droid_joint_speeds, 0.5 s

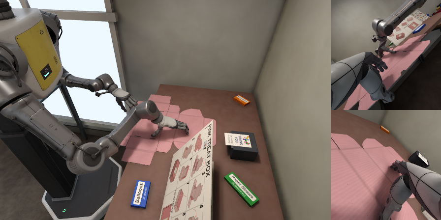R joints 32 23 -60 91 5 -69 66, 623 -60 775, 0 0 -100, 100 6 0, 104, tips 6 -40 114, 25 142 112, 7 144 112, -12 143 108. L joints -22 22 -32 128 13 -38 -6, 398 121 808, 33 -24 -91, -73 55 -41, 74, tips 11 -5 134, 25 -95 136, 6 -95 135, -11 -97 131. Torso joints 796. Base. Camera 553 -761 1551, 5 76 -65, 100 -8 -1

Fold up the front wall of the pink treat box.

[0.00, 0.00, 0.00, 0.00, 0.00, 0.00, 0.00, 0.00, 0.000, 0.000, 0.000, 0.000, 0.002, 0.000, 0.000, -0.004, -0.001, 0.000, 0.000, 0.000, 0.14, -0.09, 0.02, -0.14, 0.05, -0.03, -0.03, 0.29, 0.000, -0.001, -0.001, 0.000, -0.004, 0.000, 0.000, -0.004, 0.000, 0.000, 0.000, 0.000, 0.002, 0.000, 0.000, 0.000]
